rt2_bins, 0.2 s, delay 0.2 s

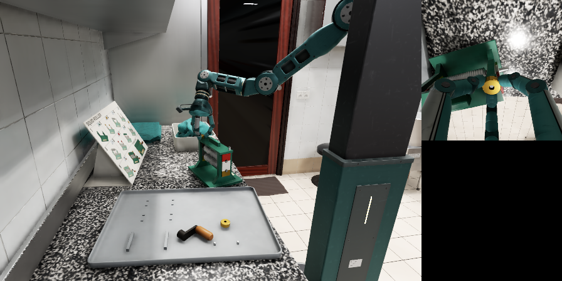R 278 476 1003, 0 0 -100, 90 -44 0, 22, tips 0 -20 151, 17 10 151, -16 9 151. Base. Camera -788 594 1358, 93 -14 -33, -15 -99 1

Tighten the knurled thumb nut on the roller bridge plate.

0 128 128 128 128 128 128 171 128 122 127 134 132 128 121 132 128 128 128 128
